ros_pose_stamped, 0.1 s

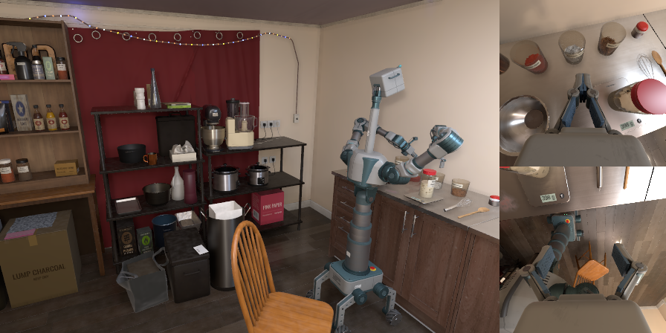R 306 -231 297, 0 0 -100, 0 -100 0, 96. L 512 66 253, 76 -19 -62, -24 -97 1, 0. Base. Camera -1380 -1549 821, 32 90 -28, 94 -34 0
right_pose: {position: {x: 0.3059, y: -0.2311, z: 0.2966}, orientation: {x: -1.000, y: 0.000, z: 0.001, w: 0.001}}
right_gripper: {position: 0.0960}
left_pose: {position: {x: 0.5116, y: 0.0658, z: 0.2528}, orientation: {x: 0.894, y: -0.108, z: 0.432, w: 0.056}}
left_gripper: {position: 0.0000}
base: {forward: 0.0000, left: 0.0000, turn_left: 0.000}

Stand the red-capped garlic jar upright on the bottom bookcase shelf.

right_pose: {position: {x: 0.3059, y: -0.2308, z: 0.2966}, orientation: {x: -1.000, y: 0.000, z: 0.001, w: 0.001}}
left_pose: {position: {x: 0.5062, y: 0.0643, z: 0.2524}, orientation: {x: 0.893, y: -0.108, z: 0.433, w: 0.055}}
left_gripper: {position: 0.0400}
base: {forward: 0.0000, left: 0.0002, turn_left: 0.000}
